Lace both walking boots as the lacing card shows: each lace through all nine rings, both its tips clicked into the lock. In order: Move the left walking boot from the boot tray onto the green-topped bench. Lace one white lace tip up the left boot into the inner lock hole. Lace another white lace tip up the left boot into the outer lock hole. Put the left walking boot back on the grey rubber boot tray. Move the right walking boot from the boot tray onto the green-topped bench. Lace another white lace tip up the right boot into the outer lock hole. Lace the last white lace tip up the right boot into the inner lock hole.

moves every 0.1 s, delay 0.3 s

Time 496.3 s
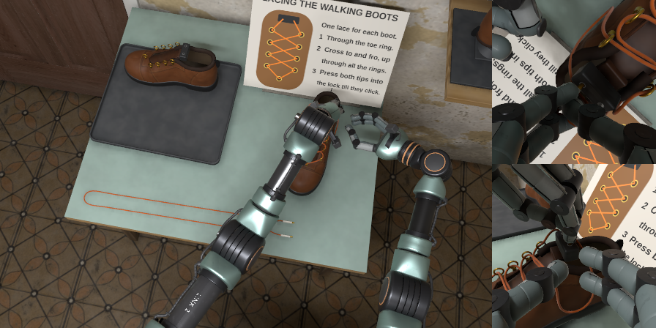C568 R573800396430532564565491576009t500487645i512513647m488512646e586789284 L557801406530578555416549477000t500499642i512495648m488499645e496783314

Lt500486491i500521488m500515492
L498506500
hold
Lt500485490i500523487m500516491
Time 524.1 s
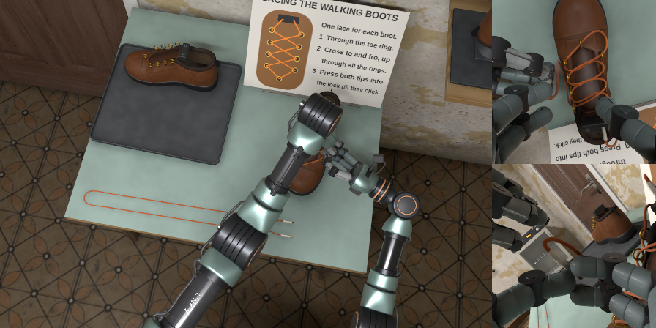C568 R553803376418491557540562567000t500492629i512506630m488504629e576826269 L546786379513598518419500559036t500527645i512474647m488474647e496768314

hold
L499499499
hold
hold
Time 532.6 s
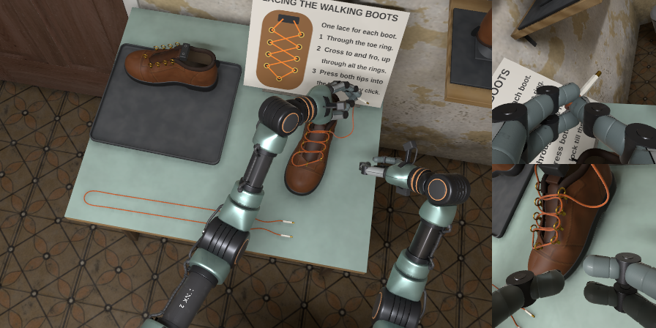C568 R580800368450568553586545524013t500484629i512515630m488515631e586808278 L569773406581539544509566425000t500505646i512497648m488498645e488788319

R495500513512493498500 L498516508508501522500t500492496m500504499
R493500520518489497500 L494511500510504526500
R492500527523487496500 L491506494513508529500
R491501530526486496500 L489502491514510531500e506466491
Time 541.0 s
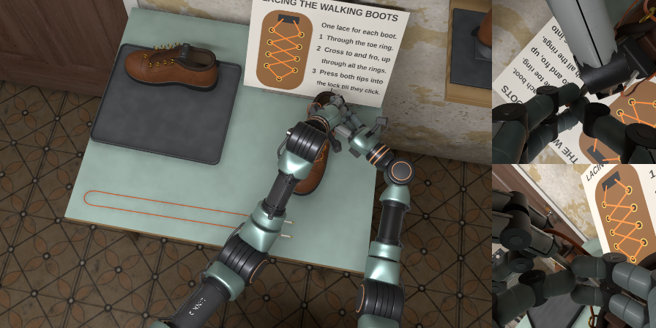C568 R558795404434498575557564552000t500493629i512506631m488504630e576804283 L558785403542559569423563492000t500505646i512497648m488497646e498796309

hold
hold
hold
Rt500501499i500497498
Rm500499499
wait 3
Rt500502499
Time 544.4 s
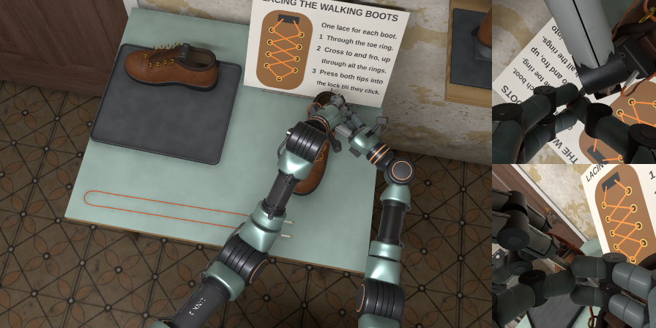C568 R558795404434498575557564552000t500493629i512506631m488504629e576803283 L558785403542560569423563492000t500507645i512494647m488494646e498796309

hold
R499499498
hold
hold
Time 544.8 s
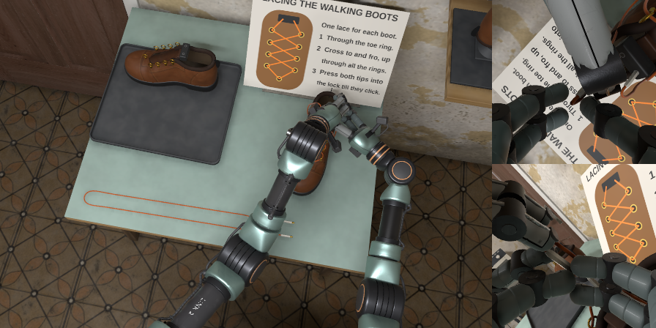C568 R558795404434498575557564552000t500492629i512506631m488504629e576803283 L558785403542560569423563492009t500514646i512487646m488488647e498796309

L499499499499501501500
L499499499499502503500
L499498500498504506500
L500499500497505508500
L500498500497506509500
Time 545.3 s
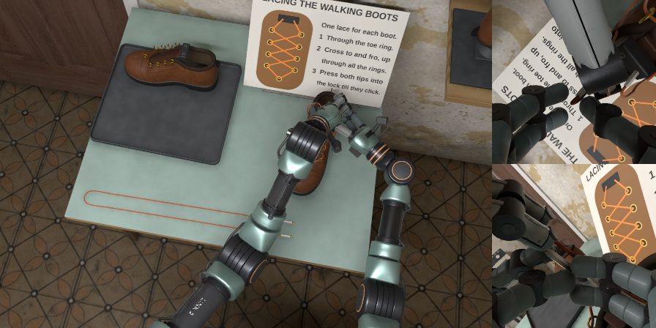C568 R558795404434498575557564552000t500492629i512506631m488504629e576803283 L558785403542560568422563492009t500513645i512487646m488488647e498796309

L500499499497506509500
L500499499497505509500
L500499499497505508500
L500499499498504505500
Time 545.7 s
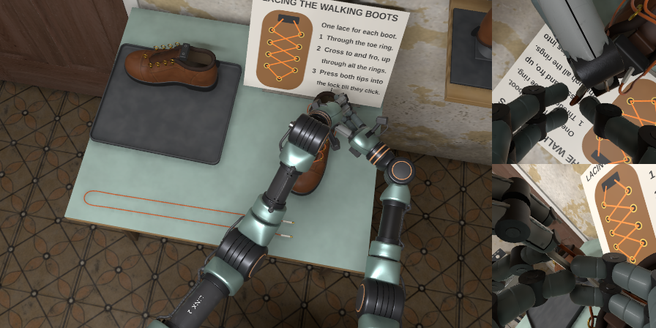C568 R558795404434498575557564552000t500492629i512506631m488504629e576803283 L558785403539566564416554496009t500513645i512487646m488488647e498790311

L499499499499502502500
hold
hold
hold
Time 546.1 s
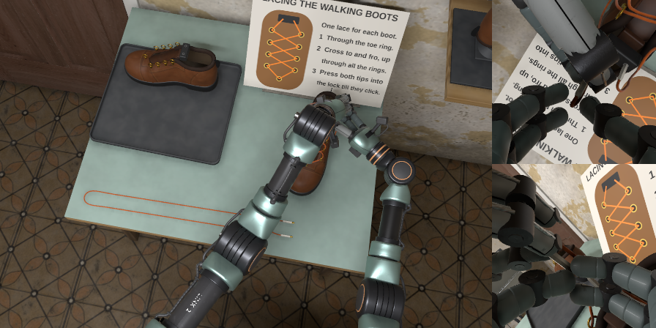C568 R558795404434498575557564552000t500492629i512506631m488504629e576803283 L559785403536573559410544500009t500513645i512487646m488488647e497782313

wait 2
L499500499
Lt500496500i500504500m500504500
Lt500495500i500505500m500505500
Lt500495500m500505500
Lt500495500i500505500m500506500
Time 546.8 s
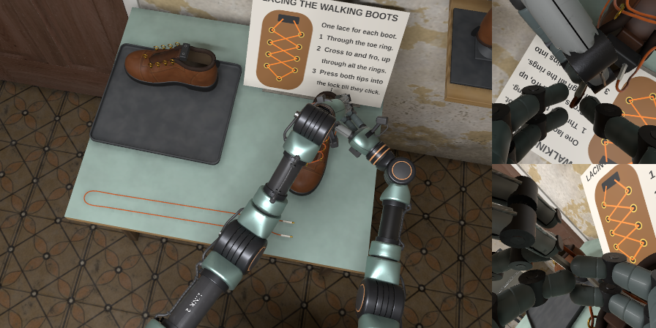C568 R558795404434498575557564552000t500492629i512506631m488504629e576803283 L559786403536573558410544500009t500513645i512488646m488488647e497782313

Lt500495500i500505500m500506500
Lt500499500i500503500m500506500
Lt500498499m500502499
Lt500494498i500506498m500504498
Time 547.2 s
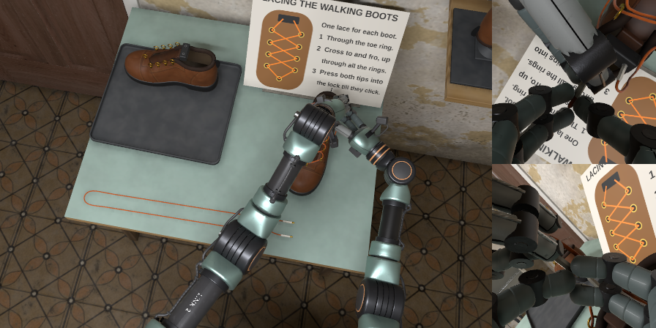C568 R558795404434498575557564552000t500492629i512506631m488504629e576803283 L559786403536573558410544500000t500508646i512492647m488494647e497782313

Lt500491496i500508497m500505497
hold
hold
Lt500492497m500505498
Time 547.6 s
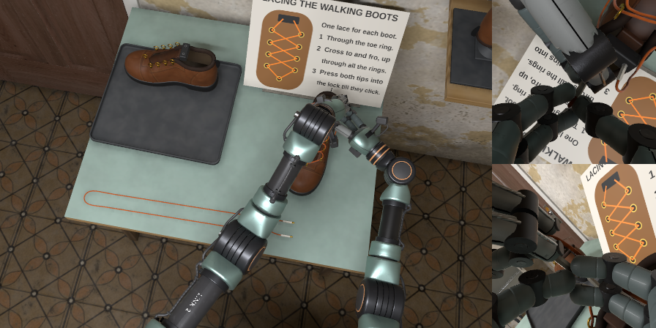C568 R558795404434498575557564552000t500492629i512506631m488504629e576803283 L559785403536573558410544500000t500506646i512493647m488497646e497782313

Li500507497
hold
hold
Ri500498499 Lt500492496
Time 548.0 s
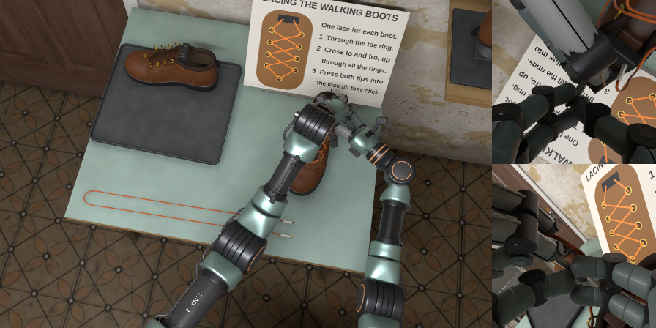C568 R558795404434498575557564552000t500492629i512506631m488504629e576803283 L559785403536573558410544500000t500505646i512494647m488498646e497782313

Rt500499500i500499500
Rt500498500i500502500m500502500
Rt500497500i500503500m500503500 Li500508497
Rt500496500i500505500m500505500
Rt500494500i500507500m500508501
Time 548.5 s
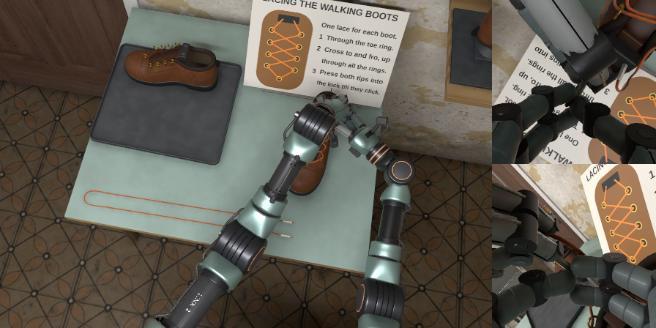C568 R558795404434498575557564552000t500492630i512506631m488504629e576803283 L559785403536573558410544500000t500505645i512494647m488497646e497782313

hold
Rm500505501
hold
hold
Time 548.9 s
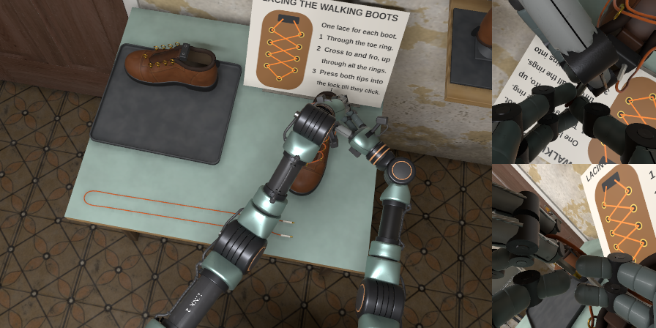C568 R558795404434498575557564552007t500487630i512512631m488510630e576803283 L559786403536573558410544500000t500505645i512494647m488497646e497782313

R500499497
R502499495
R505499492501500499500
R509499490501499498500
R511500489503498494500
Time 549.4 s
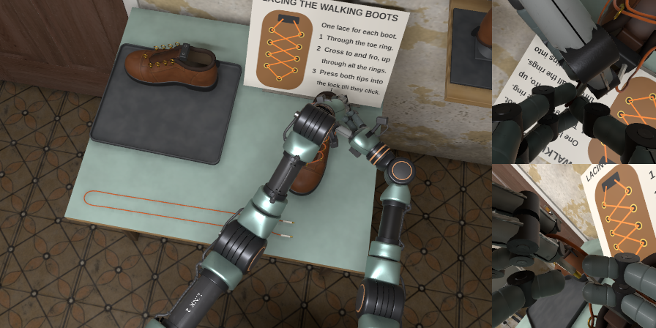C568 R559795403434498575557564552012t500485629i512514631m488514630e577804283 L559786404536573558410544500000t500505645i512494647m488497646e497782313

R512501490506496488500
R513503492508495482500 L499500500
R513503494510494478500 L499501501499500501500
R513503495511493476500 L498504503497501501500
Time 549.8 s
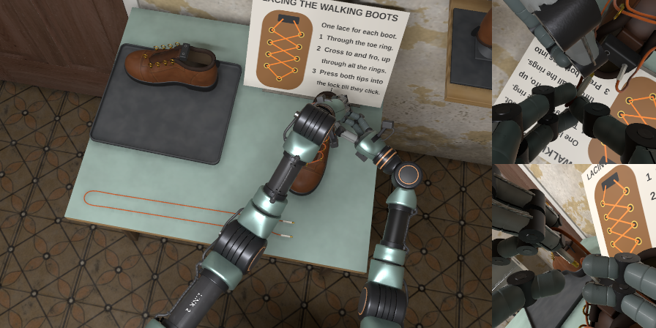C568 R563796400432502573561556556012t500485629i512514631m488514630e579806281 L559786403536573558410544501000t500505645i512494647m488497646e497782313

R512503495511493475500 L498507506495501501500
R512503495511493475500 L498510507495501501500
R512504495511493476500 L498511506495501501500
R510503495510494479500 L498511503496501501500
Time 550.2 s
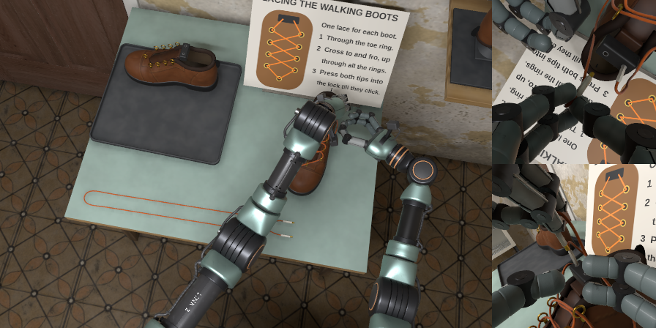C568 R568798398428516568569526567012t500485629i512514631m488514630e584797283 L559788405535576555409542500000t500505645i512494647m488497646e496777314

R507502495508496483500 L498508500497501501500
R504501496505497489500 L498507497
R501500497502499495500 L498503497500500501500
L498503497
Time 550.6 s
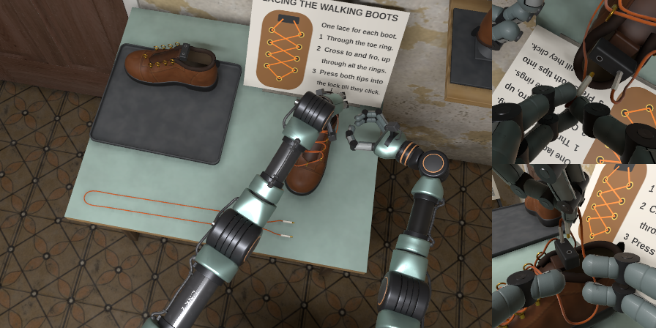C568 R573800397429528565567498574012t500485629i512514631m488514630e586790284 L559792408534579550409541498000t500505645i512494647m488497646e494768315

R499499497500500499500 L498498497500500500500
hold
hold
hold
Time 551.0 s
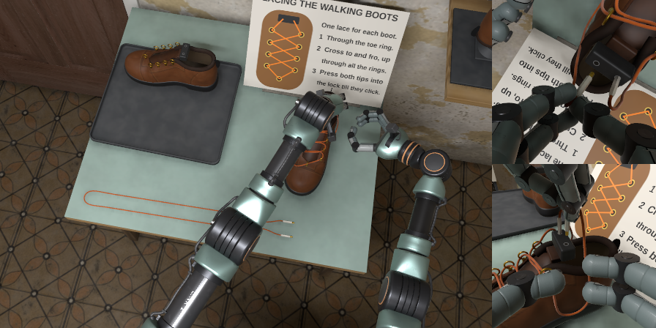C568 R574801396430531565566491575012t500485629i512514631m488514630e586789284 L559794408533580550408539498000t500505645i512494647m488497646e494764315

hold
hold
R498499497
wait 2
R498498497
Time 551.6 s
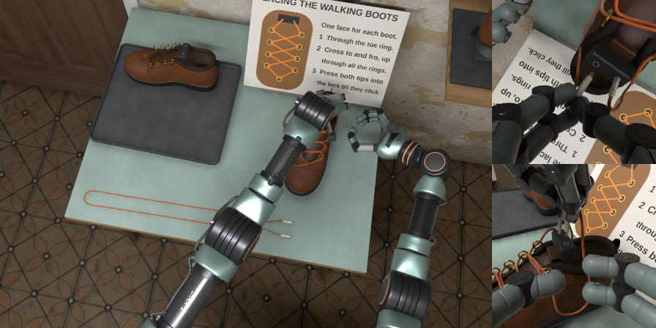C568 R574801396430532564565491575012t500485629i512514631m488514630e587789284 L559794408534580550408540498000t500505645i512494647m488497646e493764315

hold
hold
R499499497 L498500497500498499500
L498500497501496499500
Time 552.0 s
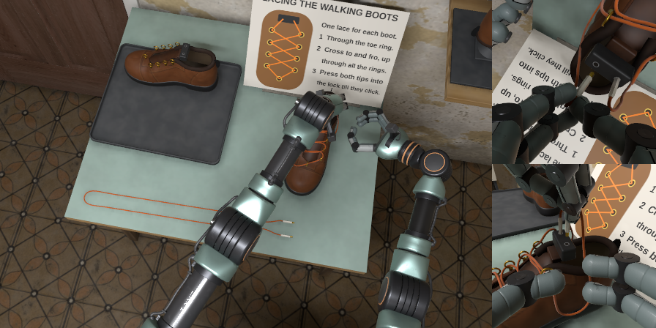C568 R574801396430532564565491575012t500485629i512514631m488514630e586790284 L559794408534580550408540498000t500505645i512494647m488497646e493763315

L498502496501492498500
L497503495501488496500
L497502495501487495500
L497501496501488496500
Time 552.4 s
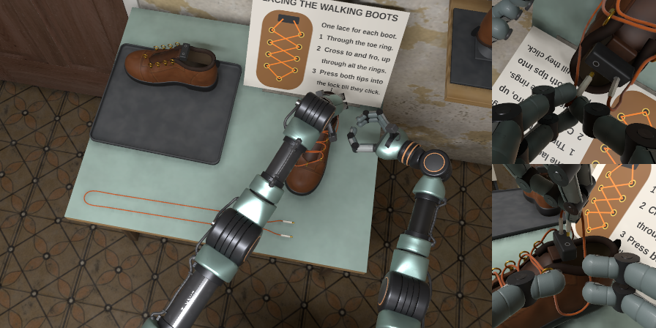C568 R574801396430532564565491575012t500485629i512514631m488514630e586790284 L559794408532579552409541493000t500505645i512494647m488497646e495770315

L498500497501491497500
L499500497501494498500
hold
hold
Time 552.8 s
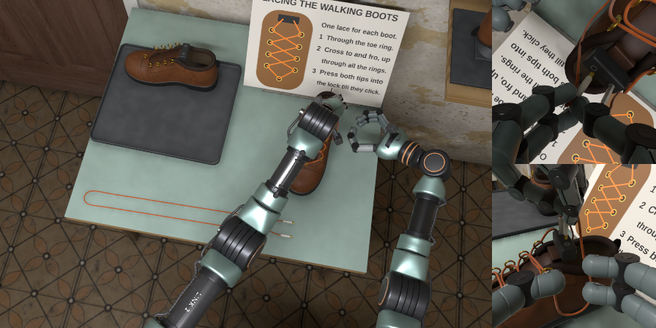C568 R574801396430532564565491575012t500485629i512514631m488514630e586790284 L558795407527577558414546479000t500505645i512494647m488497646e497778313

hold
L498499499
hold
hold
hold
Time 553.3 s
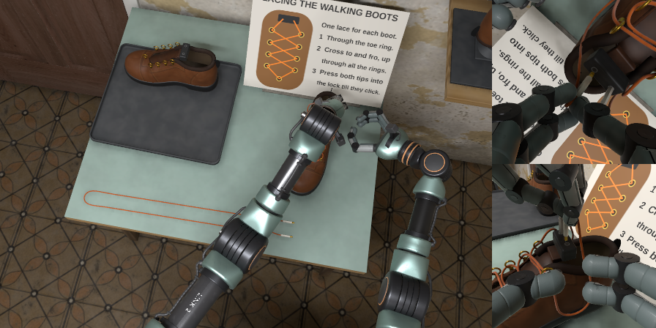C568 R574801396430532564565491575012t500485629i512514631m488514630e586790284 L558795407527577558415547477000t500505645i512494647m488497646e497779313

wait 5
L499500499499500500500
hold
L499501499
L499502498
L499502498
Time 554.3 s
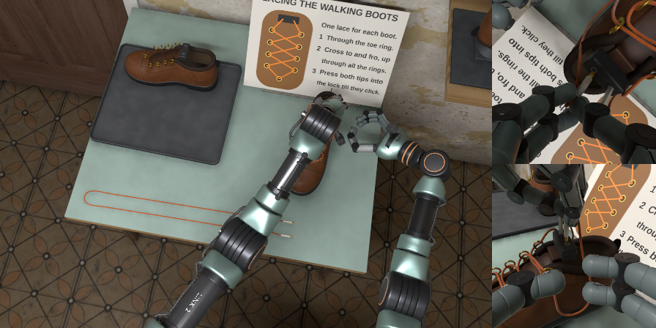C568 R574801396430532564565491575012t500485629i512514631m488514630e586790284 L558795407526577558415547476000t500505645i512494647m488497646e497777313

L499501498
hold
hold
hold
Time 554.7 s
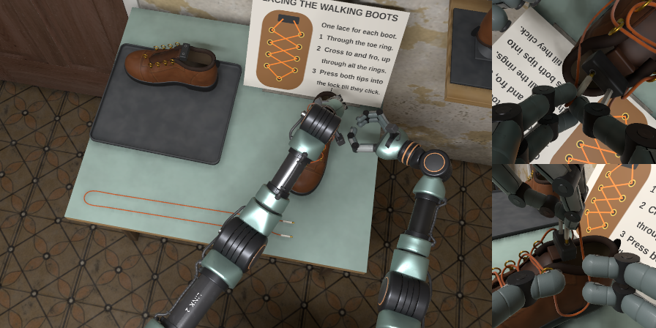C568 R574801396430532564565491575012t500485629i512514631m488514630e586790284 L558796407526577558415547476000t500505645i512494647m488497646e497778313

hold
hold
L498500498
hold
L498500498
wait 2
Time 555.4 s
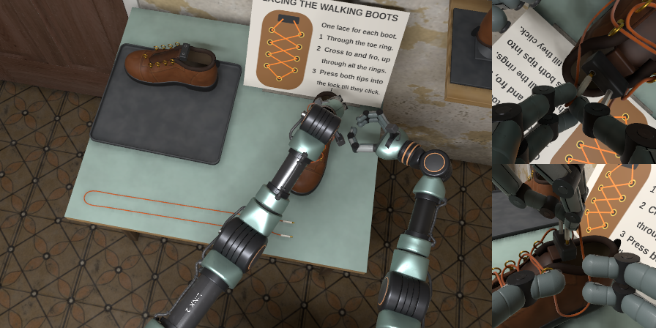C568 R574801396430532564565491575012t500485629i512514631m488514630e586790284 L558797407527577558415547476000t500505645i512494647m488497646e497779313

Lt500486493i500513494m500511495
Lt500477486i500520489m500518490
L499500498t500473482i500523487m500521488
L499501498m500521488
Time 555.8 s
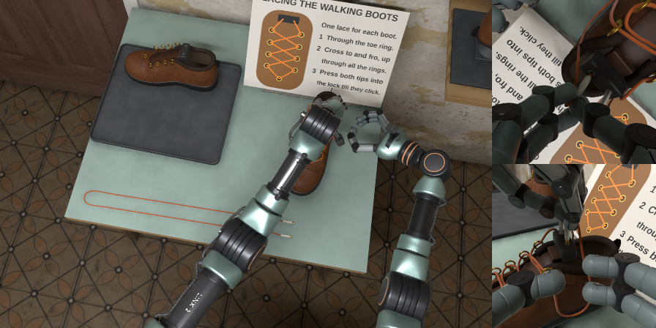C568 R574801396430532564565491575012t500485629i512514631m488514630e586790284 L558797407527577558415547476000t500505645i512494647m488498646e497779313

L498502498
L498503499
L498503499
hold
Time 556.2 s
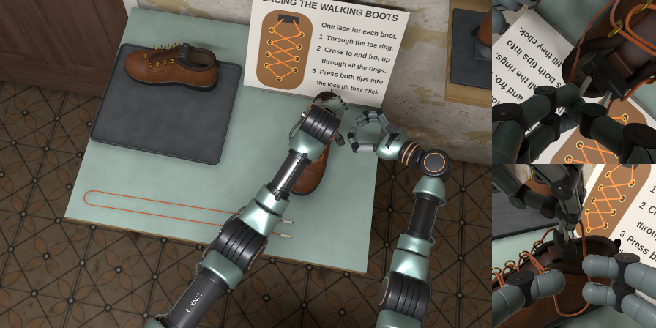C568 R574801396430532564565491575012t500485629i512514631m488514630e586790284 L558797407527577558415547476000t500500643i512496646m488500645e497780313

Lt500478485
hold
hold
hold
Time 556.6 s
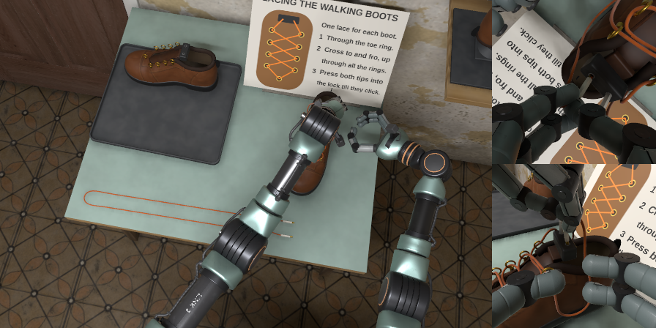C568 R574801396430532564565491575012t500485629i512514631m488514630e586790284 L558797407527577558415547477000t500500643i512496646m488501645e497780313

hold
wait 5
L497502499502501500500
L497502499504502498500m500518489
L498502499506503497500
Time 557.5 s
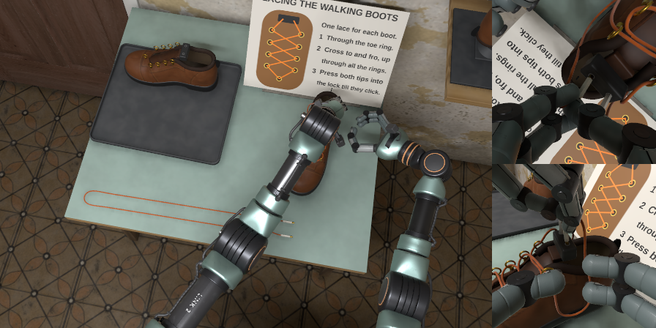C568 R574801396430532564565491575012t500485629i512514631m488514630e586790284 L558797407527577558415547477000t500500643i512496646m488501645e497780313

L498502500507504496500
L498502500508504495500
L497502500509504495500
L497502500508504495500
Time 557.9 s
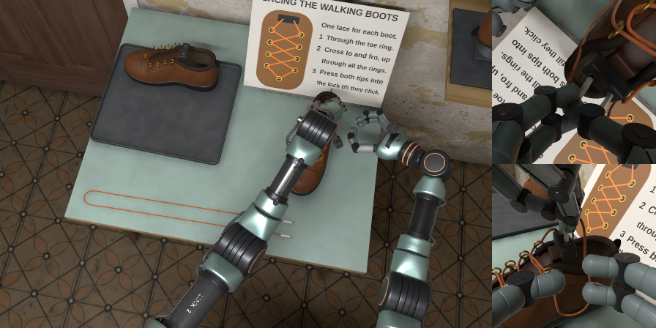C568 R574801396430532564565491575012t500485629i512514631m488514630e586790284 L558797407531573561416551481000t500499643i512497646m488501645e497787312

L498502499506503496500
L498501499504502498500
hold
L498501500
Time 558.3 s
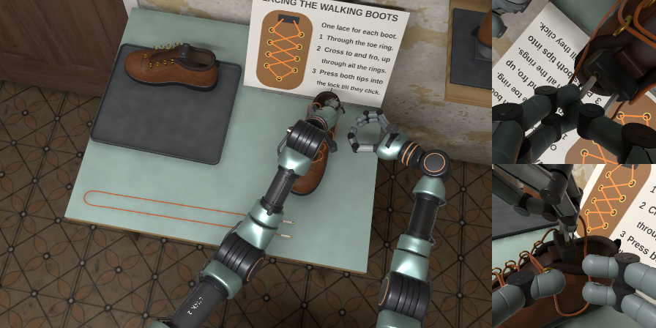C568 R574801396430532564565491575012t500485629i512514631m488514630e586790284 L558797407541562567420560493000t500499643i512497645m488501645e496800309

hold
hold
hold
hold
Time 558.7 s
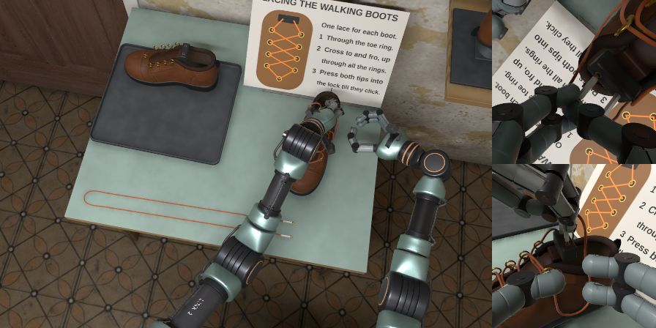C568 R574801396430532564565491575012t500485629i512514631m488514630e586790284 L558797407543560568421561496000t500499643i512497645m488501645e496801309

L499501501
L499502502
L499502502
hold
L498502501
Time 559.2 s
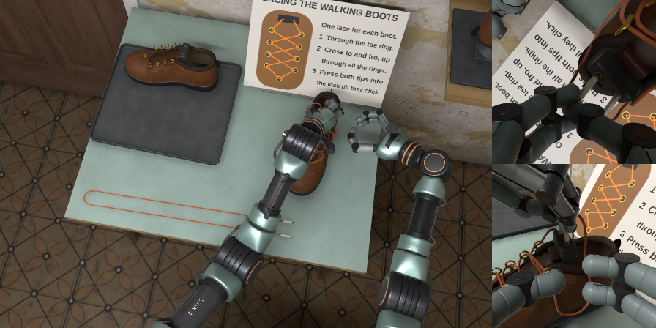C568 R574801396430532564565491575012t500485629i512514631m488514630e586790284 L558797407543560568421561496000t500499643i512497645m488501645e496801309

hold
hold
hold
hold
